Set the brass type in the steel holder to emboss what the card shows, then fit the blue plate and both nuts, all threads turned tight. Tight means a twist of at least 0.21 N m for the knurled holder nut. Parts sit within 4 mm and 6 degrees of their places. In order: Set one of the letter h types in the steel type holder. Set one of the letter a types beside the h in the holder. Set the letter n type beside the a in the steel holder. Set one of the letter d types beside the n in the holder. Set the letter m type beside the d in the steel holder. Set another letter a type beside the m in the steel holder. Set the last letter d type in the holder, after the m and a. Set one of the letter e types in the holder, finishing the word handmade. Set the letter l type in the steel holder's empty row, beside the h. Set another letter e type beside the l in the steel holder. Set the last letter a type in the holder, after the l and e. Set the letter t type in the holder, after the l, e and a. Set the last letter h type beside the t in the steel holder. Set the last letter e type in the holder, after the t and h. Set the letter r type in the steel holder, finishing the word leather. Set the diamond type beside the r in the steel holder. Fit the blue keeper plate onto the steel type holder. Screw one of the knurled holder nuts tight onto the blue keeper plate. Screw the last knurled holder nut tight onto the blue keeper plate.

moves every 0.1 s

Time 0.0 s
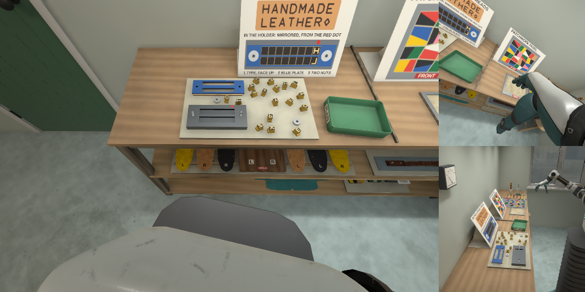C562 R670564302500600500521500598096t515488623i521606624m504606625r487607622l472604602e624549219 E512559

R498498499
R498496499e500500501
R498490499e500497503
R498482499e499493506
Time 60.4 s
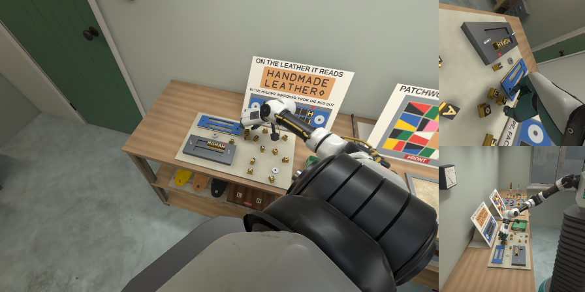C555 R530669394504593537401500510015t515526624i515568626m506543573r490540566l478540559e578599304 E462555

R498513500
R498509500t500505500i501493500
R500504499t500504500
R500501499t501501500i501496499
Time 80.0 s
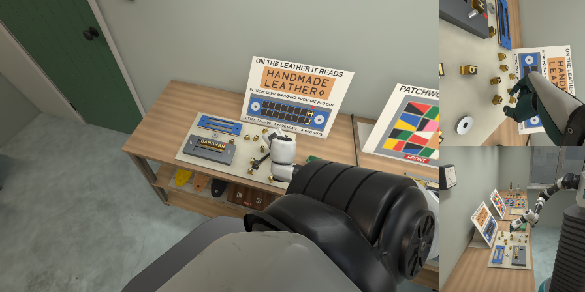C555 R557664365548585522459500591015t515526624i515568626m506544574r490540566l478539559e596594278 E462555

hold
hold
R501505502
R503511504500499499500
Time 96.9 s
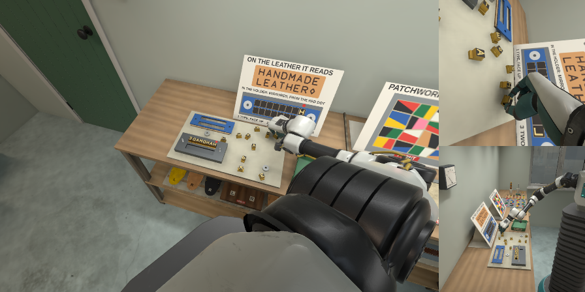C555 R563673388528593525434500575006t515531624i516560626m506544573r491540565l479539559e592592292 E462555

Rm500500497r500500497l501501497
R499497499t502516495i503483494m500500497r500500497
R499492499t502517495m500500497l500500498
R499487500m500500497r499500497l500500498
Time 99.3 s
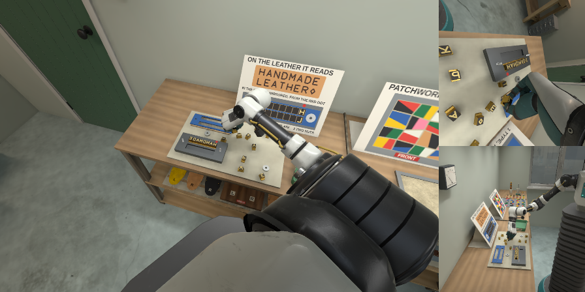C555 R513659384516590541404524485005t515532624i516560626m507545563r490543556l478542551e566609302 E462555

R479499490500481499500t501508498i502490497
R480498490500481500500i501491497
R482498489500481500500t500507498i501492498
R483499489500482501500
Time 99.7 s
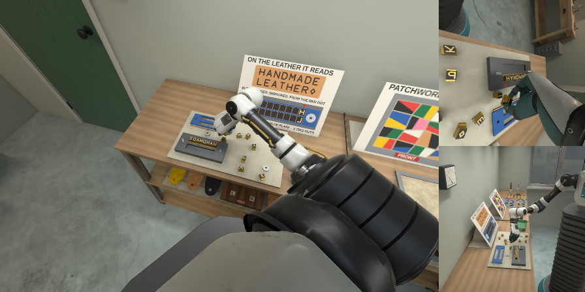C555 R503659380504590544413525457006t515531624i516560626m507545563r490543556l478542551e559612303 E462555

R485499488499481501500m500500501
R486499487499481501500t501506499i501493498r500500501l500500501
R487499486498481501500t501505499i501494498m500500502l500499501
R488500486498481502500t501504499i501495498m500499502r500499502l500499502
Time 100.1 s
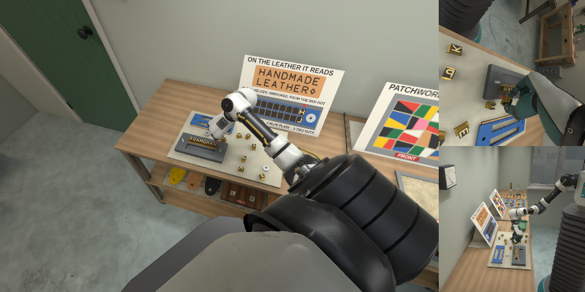C555 R497660375491590542427523435007t515531624i516560626m507545564r490543557l478542552e555613304 E462555

R489499486498481502500t500504499i501496499m500499503r500499502l501499502
R490499485498482502500t500505499i501495499r500499502l501499502
R491499485497482502500t500509497i501491497
R492500486497482501500t500510497i501490497m500501498r500501499l500501499
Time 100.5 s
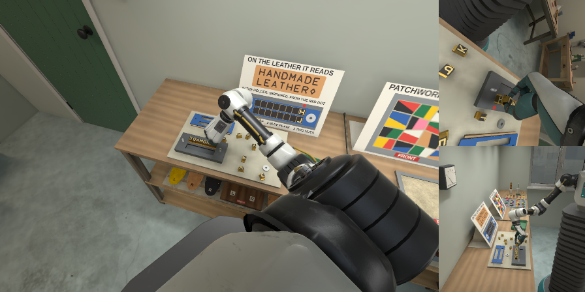C555 R493660369478591536446519418006t515531624i516560626m507544567r490542559l479540554e551614305 E462555

R492501486497482501500t501508498i501492497r500501498l500501498
R492502487497483501500t501510498i502490497m500501498r500501498
R494505489497487501500t501511497i502489496m500500498r500501498l500501499
R496506492498491501500t501512496i502488496l500501499
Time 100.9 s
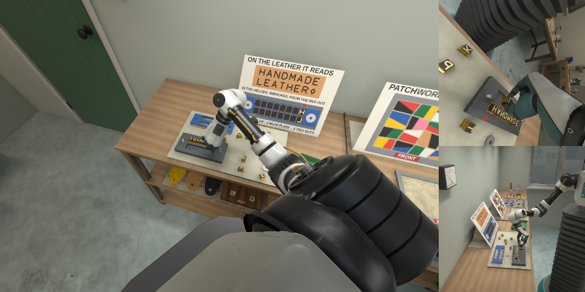C555 R490662364469592526467515407006t515531624i516559625m507545564r490543557l478541552e545615306 E462555

R498504495499495500500t501511497i501489497
Rt501510497
Rt501511497i502489496
Rt501509498i502490497
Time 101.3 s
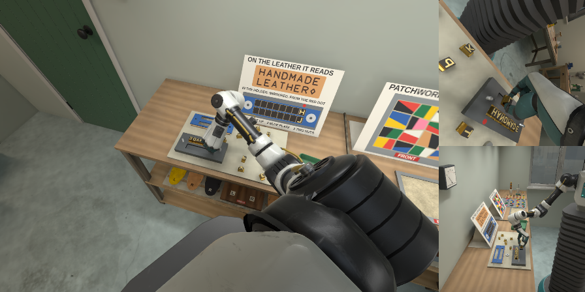C555 R489663363468592523471514405006t515531624i516559626m507545563r490543556l478542551e543616306 E462555

Rt500507498i501492497
R500501499500499500500i501493498
R500505499498498501500t501507498m500500501r500499500
R499507499498498501500t501509498i501492498
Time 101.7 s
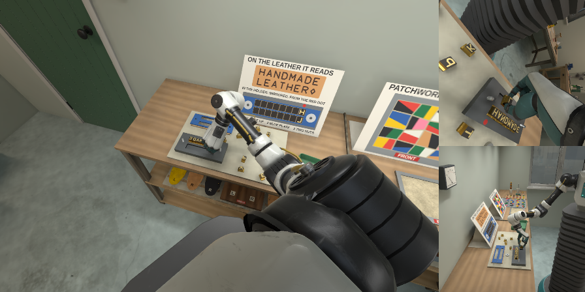C555 R489664363467592522472513405006t515531624i516560626m507545563r490543556l478542551e543616306 E462555

R499508499i501490497
R500507499m500500499r499501500
R500505498t501507498i501492497
R500503498t501506499i501494498m499500500
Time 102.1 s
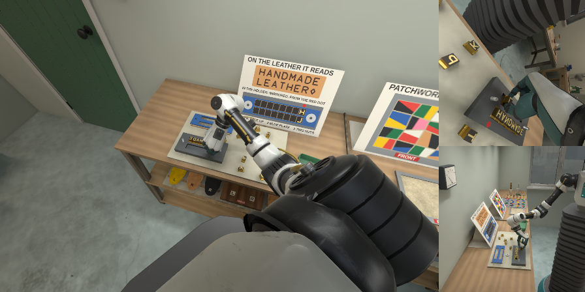C555 R489668363467592521473512405006t515531624i516559626m507545563r490543556l478542551e541616306 E462555

R500501496t501505499i501495499m499500502r500499501l501499501
R500500497498500500500t500508498i501493498
R500500499493500502500m500500501
R501501502490500503500t501506498i501494498
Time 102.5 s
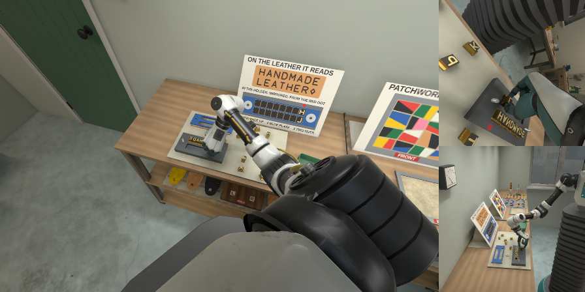C555 R489669362466592517473508404006t515531624i516559626m506545565r490542557l479541552e540615307 E462555

R502503502491500503500t501505499i501496499m500500501r500500501l500500501
R502502501494500502500m500500502
R502500500t500509498i501492498m500500501
Rt500507498i500493498m500500499
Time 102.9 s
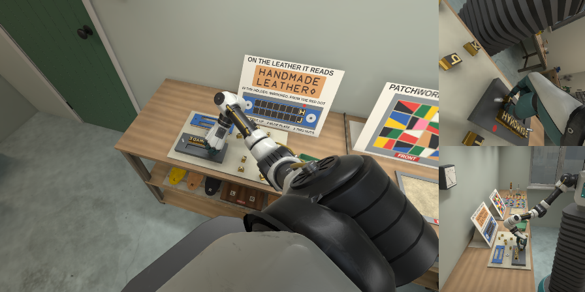C555 R490670363463592509473498404006t515531624i516560626m506544566r490542558l478541553e538613310 E462555

R501499498t501506499m500500499
Rt501504499i501494498
Rt502503499i501496498m500500502r500500501l501499501
Rt502503499i501497499m500499503r500499502l501499502
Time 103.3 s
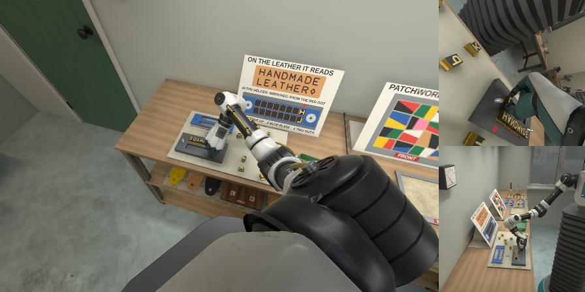C555 R490670363463592509473498404006t515531624i516560626m506544566r490542559l478541553e539613310 E462555

Rt501502500i500498500m500500502
R499498499t500501500i500499500m500500499r500500499l500501500
Rt500499500i500501500m500500498l500500499
R499497499t500497500i500503500m500500498l500500499
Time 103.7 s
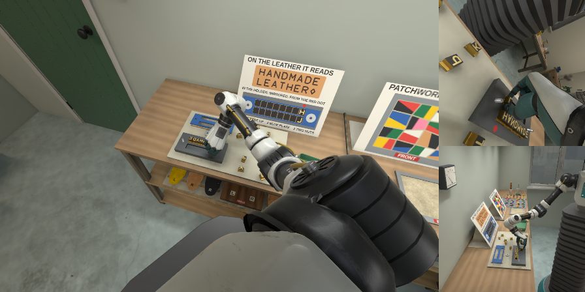C555 R490670363463593509473498404007t515530625i516561626m506544567r490542560l478541554e539613310 E462555

R499494499t500496500i499504500l500500499
R499488499
R501483498t500495500i499506500m500500501r500500501
R509482495500497501500t500498500i500504500m500500504r500499503l500500502
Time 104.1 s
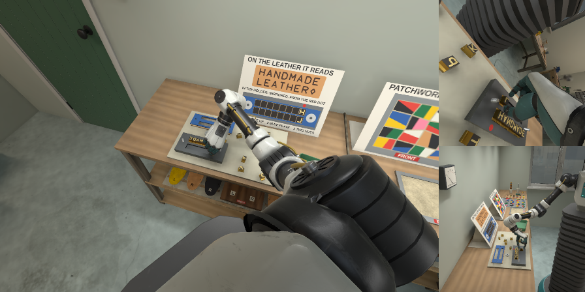C555 R490666362463592509473498404014t514526624i515566626m506544566r490542559l478541553e540613310 E462555

R519483490501495502500m500499505r500498503l500500503
R528488484501492502500m500500505r500498503l500500503
R536492480501489502500t501501500m500500505r500499503
R540496478500488502500m500500502l500500502
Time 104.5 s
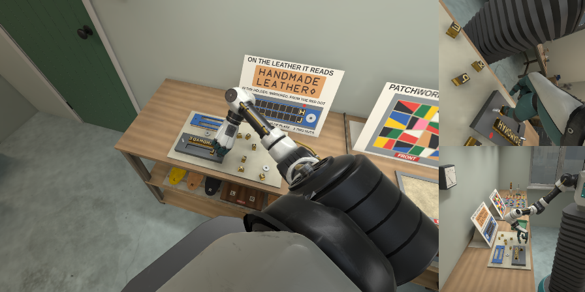C555 R500662357460591506483499401016t515525624i515568626m507544572r490539563l478540557e554611308 E462555

R543496477500487501500m500500502r500500502
R543497476500487498500
R542498476500487496500r500501502l501499502
R540500477500487493500
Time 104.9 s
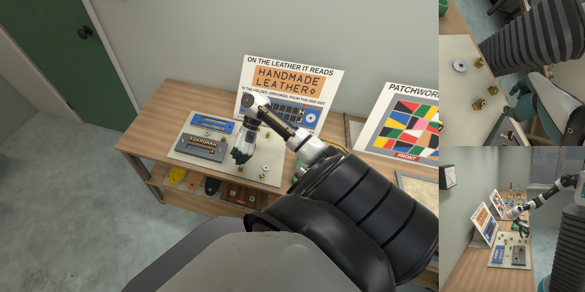C555 R516661349460592500499500400015t515525624i515568626m507543574r490539565l478540558e571604305 E462555

R540500477501487491500l501499501
R538501478501488490500
R535502480502489489500
R528505484502491490500
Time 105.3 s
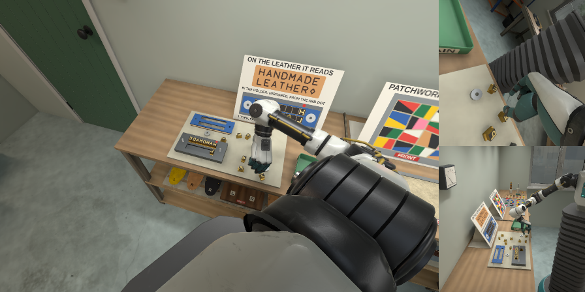C555 R534662339474597496518500402015t515526624i515568626m507543574r490540566l479539560e581597302 E462555

R520506488501493492500
R510504493
R503501497
hold
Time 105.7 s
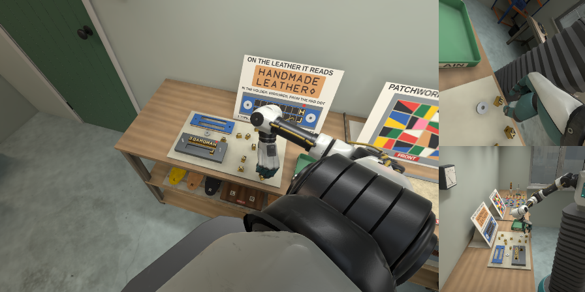C555 R540665336481598495524500403015t515526624i515568626m507543574r490540566l479539560e583597299 E462555

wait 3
R499499500
hold
hold
R499499500
hold
hold
R500505499
